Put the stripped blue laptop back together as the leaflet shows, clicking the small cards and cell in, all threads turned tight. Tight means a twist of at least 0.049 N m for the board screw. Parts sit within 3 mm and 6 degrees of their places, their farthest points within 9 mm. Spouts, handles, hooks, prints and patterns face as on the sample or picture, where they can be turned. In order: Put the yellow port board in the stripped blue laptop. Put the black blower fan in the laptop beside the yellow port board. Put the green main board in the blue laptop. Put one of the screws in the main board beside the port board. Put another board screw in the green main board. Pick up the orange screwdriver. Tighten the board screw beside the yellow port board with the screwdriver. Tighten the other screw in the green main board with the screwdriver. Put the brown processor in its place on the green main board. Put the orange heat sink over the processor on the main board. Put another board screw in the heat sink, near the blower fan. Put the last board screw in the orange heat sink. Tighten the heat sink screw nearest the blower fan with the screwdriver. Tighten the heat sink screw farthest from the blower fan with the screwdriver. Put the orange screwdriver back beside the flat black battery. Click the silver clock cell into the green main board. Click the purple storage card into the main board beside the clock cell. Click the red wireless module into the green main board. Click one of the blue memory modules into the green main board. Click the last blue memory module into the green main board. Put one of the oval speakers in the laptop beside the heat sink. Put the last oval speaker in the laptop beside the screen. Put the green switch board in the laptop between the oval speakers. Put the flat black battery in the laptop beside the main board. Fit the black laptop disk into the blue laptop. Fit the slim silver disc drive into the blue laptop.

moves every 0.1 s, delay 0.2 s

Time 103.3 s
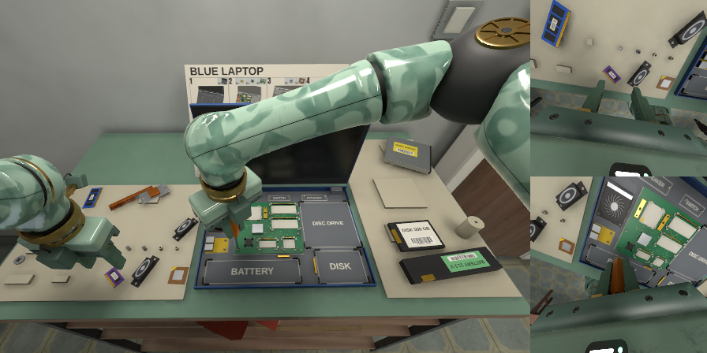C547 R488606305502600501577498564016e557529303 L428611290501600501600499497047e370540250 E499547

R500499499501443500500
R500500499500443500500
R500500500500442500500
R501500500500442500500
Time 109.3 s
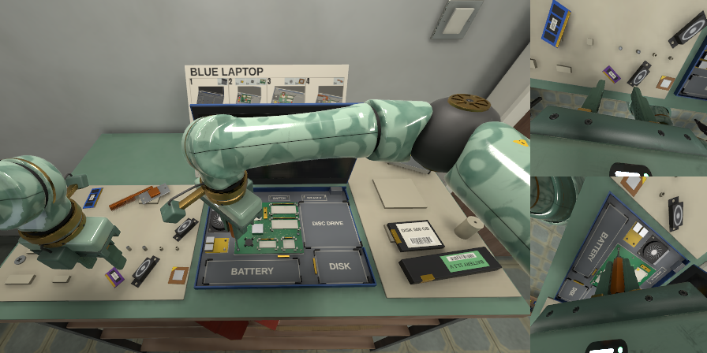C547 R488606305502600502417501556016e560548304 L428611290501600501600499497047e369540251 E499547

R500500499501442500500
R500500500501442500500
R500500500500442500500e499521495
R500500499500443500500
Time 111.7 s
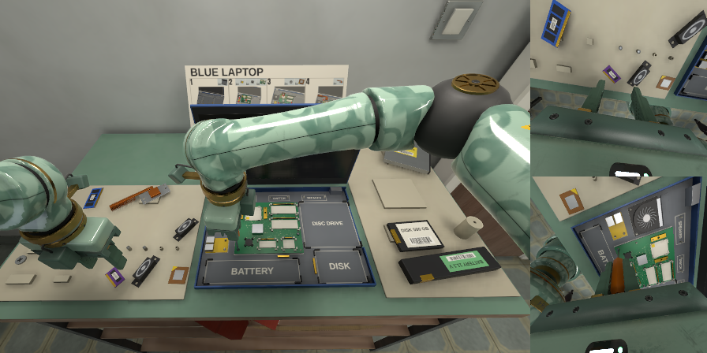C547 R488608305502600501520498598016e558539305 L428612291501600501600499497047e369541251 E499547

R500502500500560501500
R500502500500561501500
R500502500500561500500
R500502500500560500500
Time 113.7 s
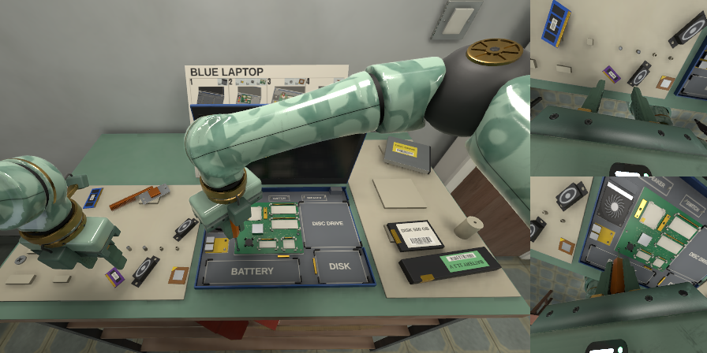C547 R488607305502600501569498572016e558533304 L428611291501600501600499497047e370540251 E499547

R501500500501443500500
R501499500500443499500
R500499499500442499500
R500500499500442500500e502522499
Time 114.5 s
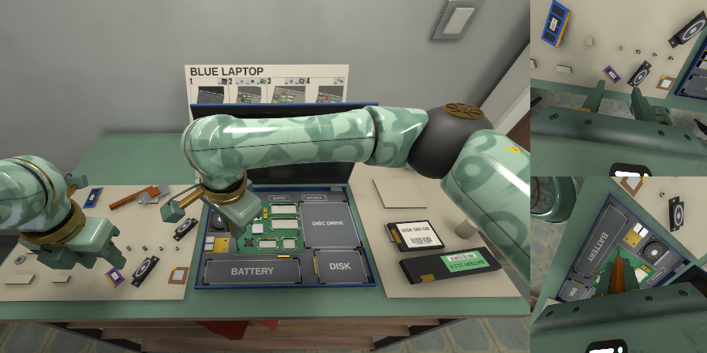C547 R488606305502600502417501556016e560550304 L428611290501600501600499497047e369540250 E499547

R501500500500443500500e500522496
R500500500500442500500
R500500499500442500500
R500500499500443500500
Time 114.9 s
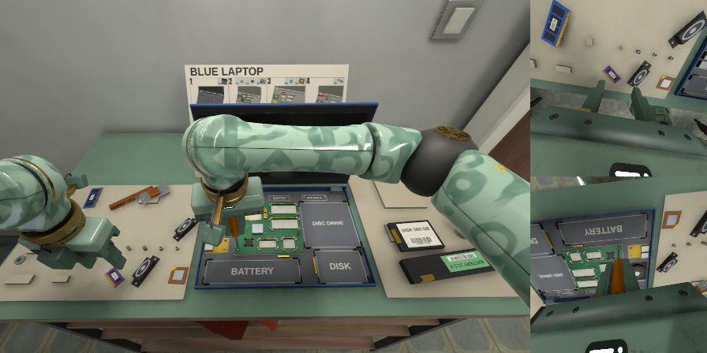C547 R488606305501600502404502473016e560558303 L428611290501600501600499497047e369540250 E499547

R500501499501446500500e496520493
R500504500501466500500
R500506500500492500500
R500504500500522500500
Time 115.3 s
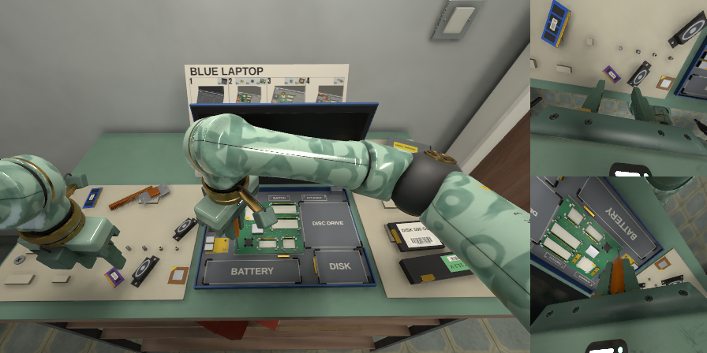C547 R487606304500600501448501414016e559566300 L428611290501600501600499497047e369540250 E499547

R500502500500544500500
R501502500500552500500e503487505
R501502500500550500500
R500502499500545500500
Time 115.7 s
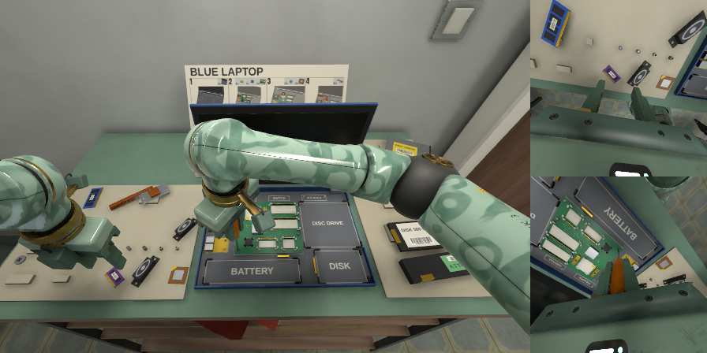C547 R487608305500600502438502422016e560565301 L428611290501600501600499497047e369540251 E499547

R500502499500540500500
R500502499500538500500
R500502500500538500500
R500502500499538500500e499491501
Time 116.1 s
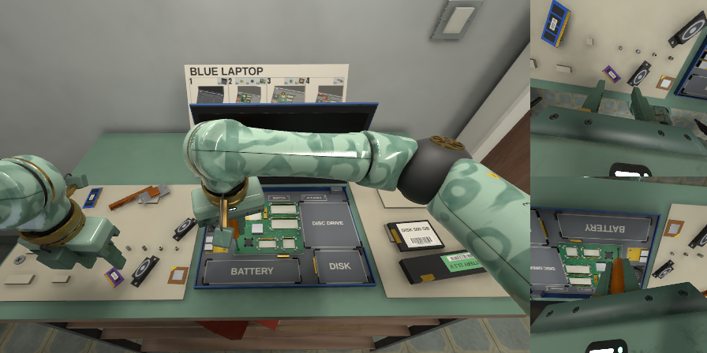C547 R487608305501600503403501477016e560559302 L428611290501600501600499497047e369540251 E499547

R500502499499538500500
R500502499500538500500
R500502499500538500500
R500502499500538500500
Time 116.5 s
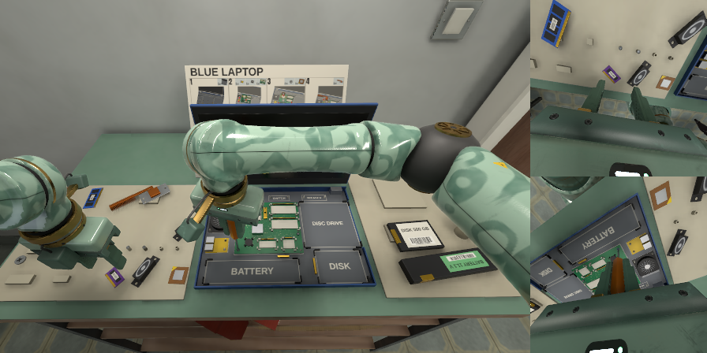C547 R487608305502600502405501531016e560555303 L428611291501600501600499497047e369540251 E499547

R500502499500537500500
R500502500500538501500e500493501
R500502500500538501500
R500502500500538501500
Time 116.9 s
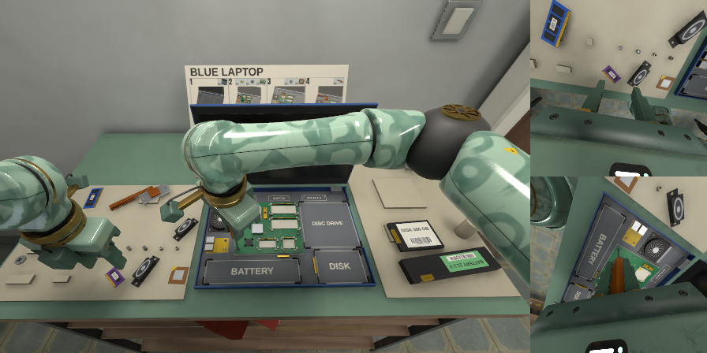C547 R487608305503600503434500575016e559549304 L428611290501600501600499497047e369540251 E499547

R499502500500538500500
R499502500500538500500
R500502500500538501500
R500502500500538501500
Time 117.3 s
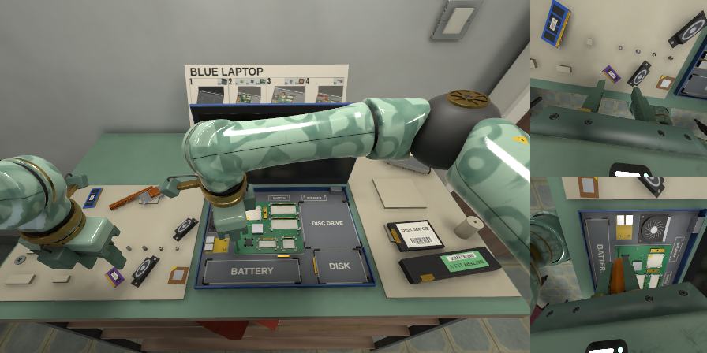C547 R487608305503600502483499599016e559544304 L428611290501600501600499497047e369540251 E499547

R500502500500539500500
R500502500500539500500
R501502500500538500500
R501501500500538500500e499493500
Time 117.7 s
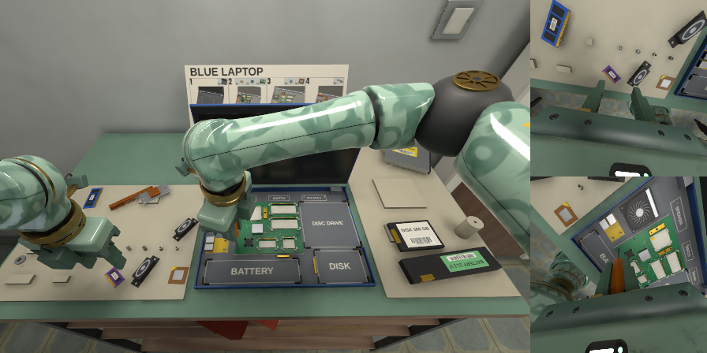C547 R487608305503600501537498593017e558539304 L428611290501600501600499497047e369540251 E499547

R501501500500535500500
R500501500500523500500
hold
R500501500500503500500
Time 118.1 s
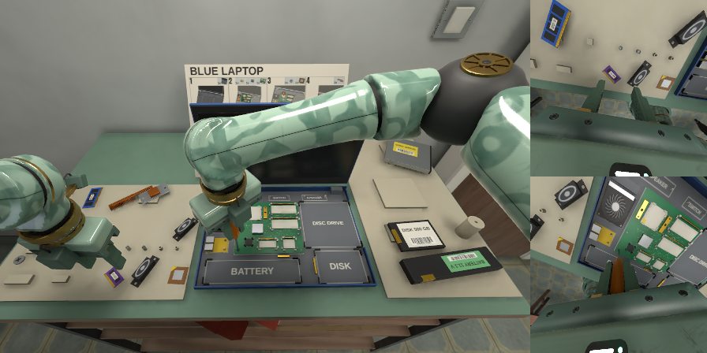C547 R488607305502600501579498562017e558534304 L428611290501600501600499497047e369540250 E499547

hold
hold
R501502499500517500500
R501502499500530500500
R501501499500523500500
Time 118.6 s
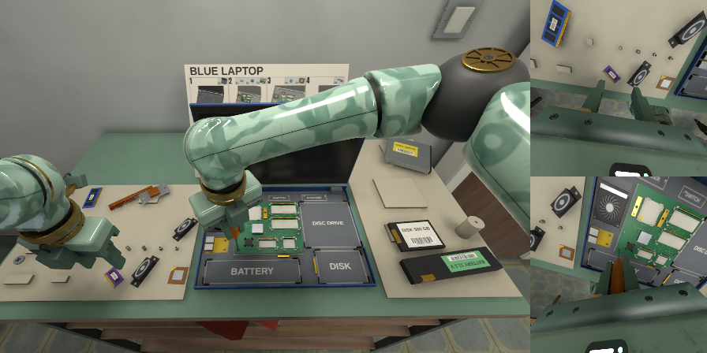C547 R488608305502600501583498556017e557534304 L428611290501600501600499497047e369540250 E499547

R501501500500510500507
hold
hold
hold
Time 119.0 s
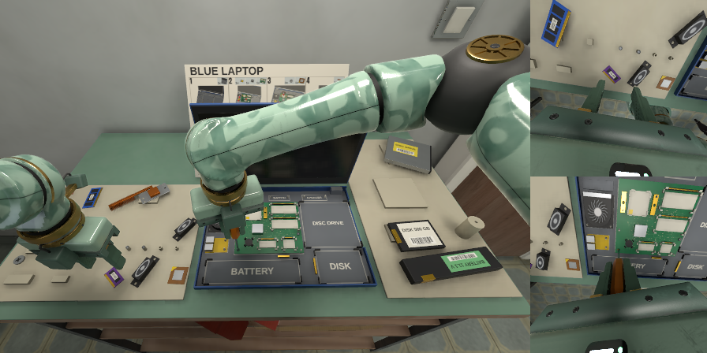C547 R488608305502600501595498531018e557531304 L428611290501600501600499497047e369540250 E499547

hold
R500501500500489500500
R500501500500477500500
R501501500500472501500
R501501500500474501500
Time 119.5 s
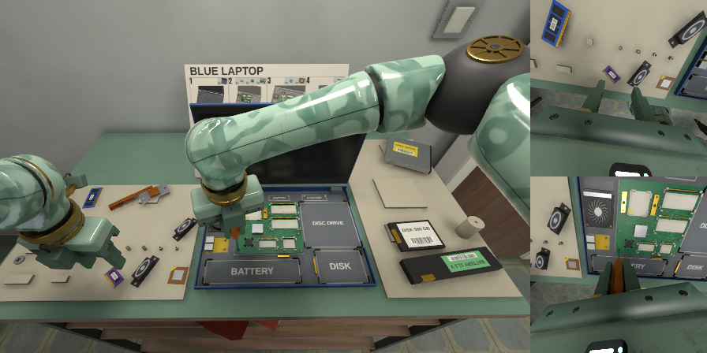C547 R488608305502600501593498537018e557531304 L428611290501600501600499497047e369540250 E499547

R500498500500483500500
R500495500500494500507
R500489500500499500507
R502485500500498500507
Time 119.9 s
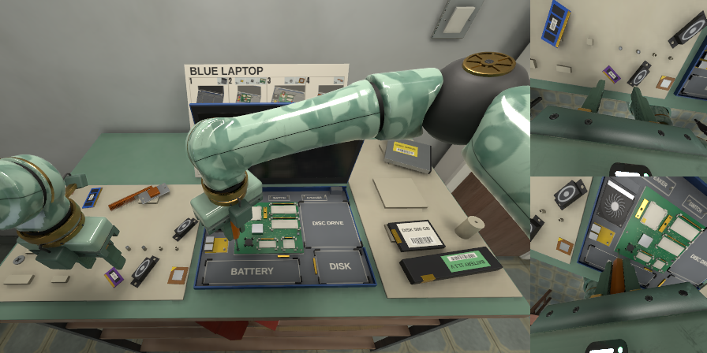C547 R488608305502600501575498566017e558535304 L428611290501600501600499497047e369540250 E499547

R506485501500491500500
R510488502500482500500
R516491504500471500500
R521495505500462500500
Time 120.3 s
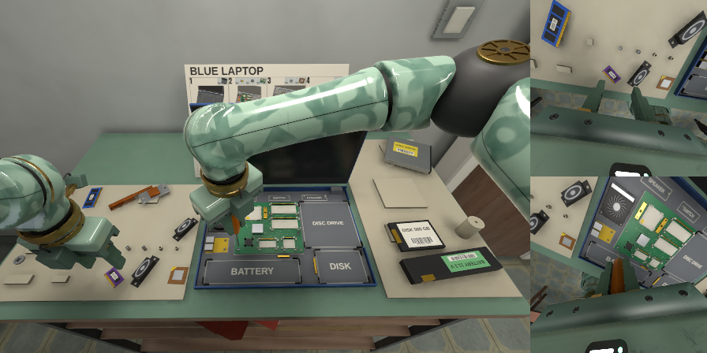C547 R489602305502600501570498571016e560532304 L428611290501600501600499497047e370540250 E499547

R521497505500457500500
R518498504500455500500
R514499503500454500500
R511499503500454500500
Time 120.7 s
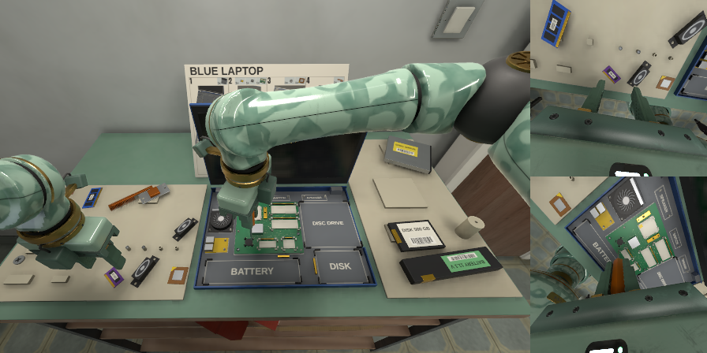C547 R497600307501600500524499597016e569535304 L428611290501600501600499497047e369540250 E499547

R510499503501454500500e510519498
R510500502501454500500
R509500502501455500500
R509500503500454500500
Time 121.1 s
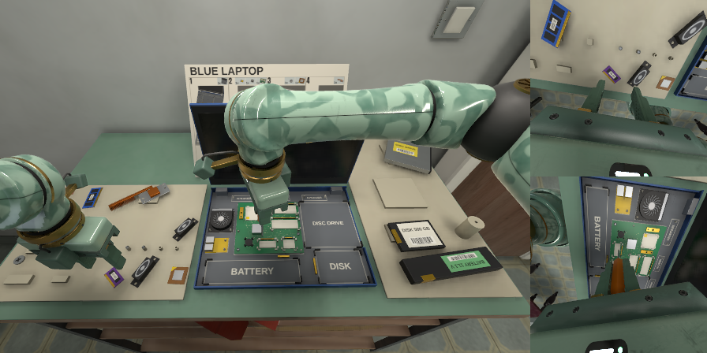C547 R502599309501600500456500590016e575543304 L428611290501600501600499497047e370540250 E499547

R510500503500455500500
R510500502501455500500
R509499501501454500500e507519496
R509499502500454500500
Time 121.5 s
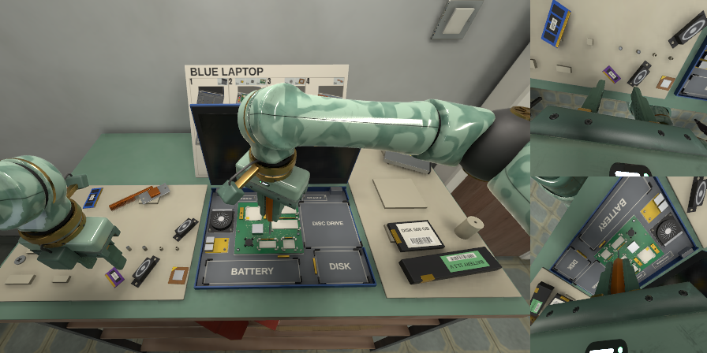C547 R506600310501600500409501542016e578550303 L428611290501600501600499497047e370540250 E499547

R510500503500455500500
R512501503501455500500
R515503503501454500500
R518505504501454500500e511523490
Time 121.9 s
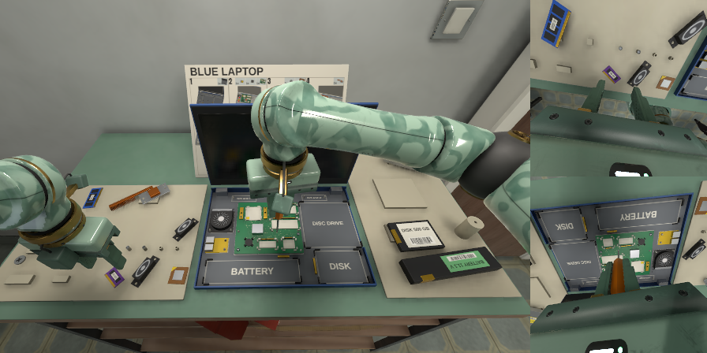C547 R510600311501600500403501475016e581557301 L428611290501600501600499497047e370540250 E499547

R521506505501457499500e512524489
R521508505500462499500e512521489
R515508504500473500500e510512492
R509508502500483500500e508505495
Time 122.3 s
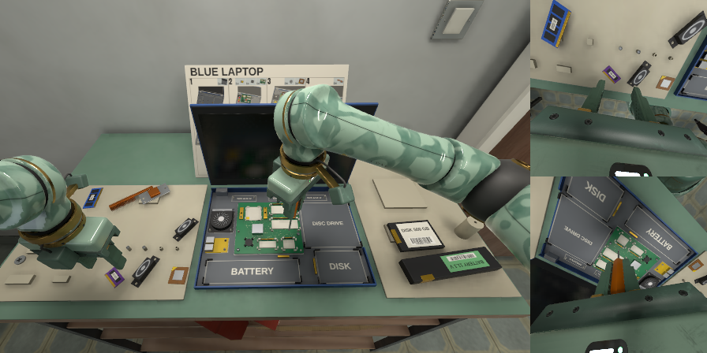C547 R516601313500600501435501424016e586567297 L428611290501600501600499497047e370540251 E499547

R504506501501491500500e504502497
R501504500
R500501499500500500500
R500500499
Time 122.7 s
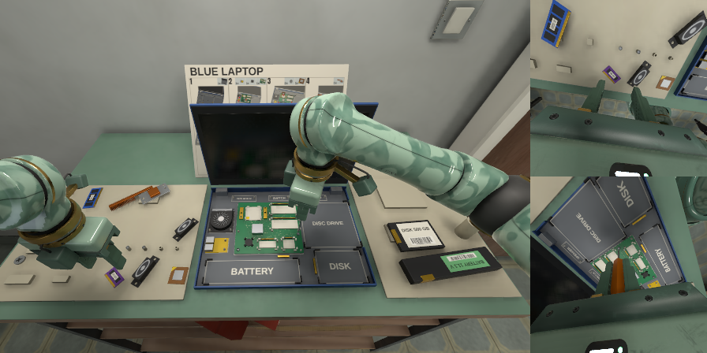C547 R522605315500600501467501406016e590570294 L428611290501600501600499497047e369540250 E499547

hold
hold
R500501500500500500504
R500502500
R500502499
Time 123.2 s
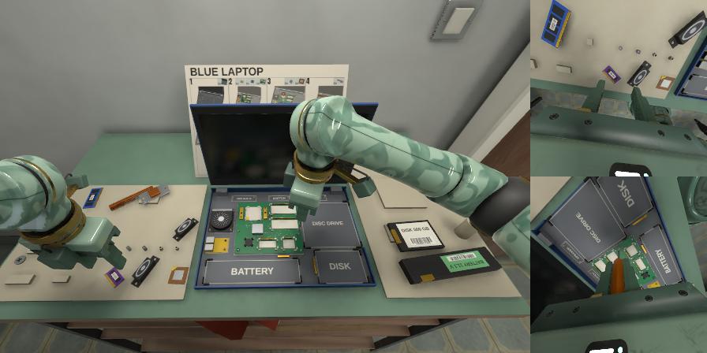C547 R522606314500600501467501406016e590571294 L428611290501600501600499497047e370540251 E499547

R500502499
R500503499
R500504500500504500500
R500504500500525500500
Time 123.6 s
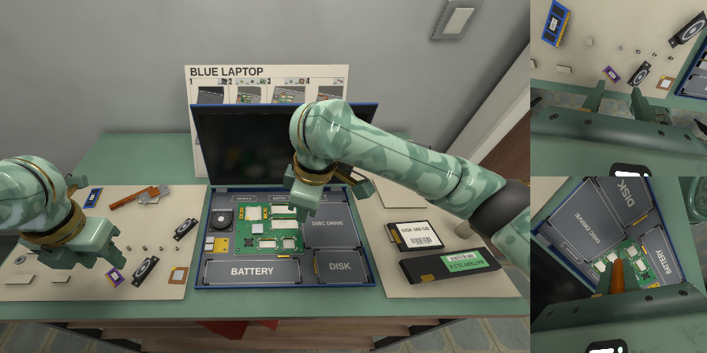C547 R522607314500600501467501406016e590572294 L428611290501600501600499497047e370540251 E499547

R500503500500547500500
R500502500500557500500e505487504
R500502500500559500500
R500502500501559500500
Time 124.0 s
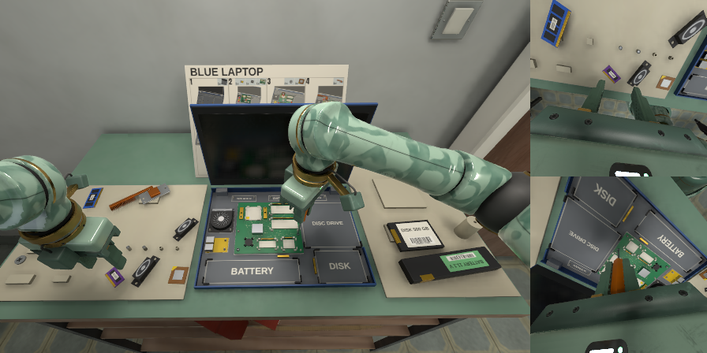C547 R522608315500600501436501424016e591569295 L428611291501600501600499497047e369540251 E499547

R501502500501559500500
R501502500500560500500e502486503
R500502500500559500500
R500502500500559500500
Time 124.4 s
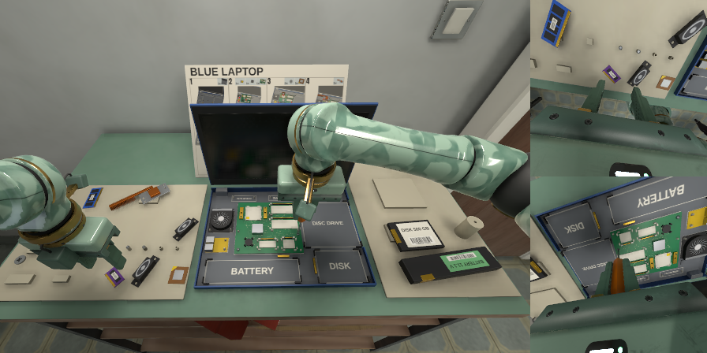C547 R522607315501600502401501512016e592561297 L428611290501600501600499497047e369540251 E499547

R500502500500560500500
R500502500500560500500e500486503
R500502500500559500500
R500502500500559500500
